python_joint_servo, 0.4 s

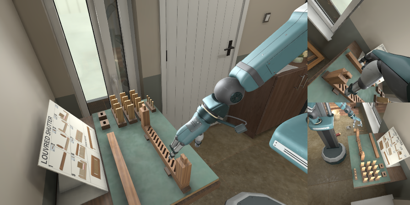R joints -75 19 114 9 -21, 203 528 222, 22 -1 -98, -2 100 -1, 65, tips 15 -6 125, 17 100 125, 5 49 96. Torso joints 653. Base. Camera -108 751 649, 79 -31 -53, -40 -92 -5
arm.servo_j([-1.303, 0.335, 1.985, 0.157, -0.365])
arm.gripper.move(0.065)
arm.move_thumb(0.015, -0.006, 0.125)
arm.move_index(0.017, 0.100, 0.125)
arm.move_middle(0.005, 0.049, 0.096)
torso.move(0.653)
base.move(0.000, 0.000, 0.000)

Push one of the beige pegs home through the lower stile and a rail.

arm.gripper.move(0.071)
arm.move_thumb(0.015, -0.013, 0.123)
arm.move_index(0.015, 0.105, 0.124)
arm.move_middle(0.006, 0.043, 0.075)
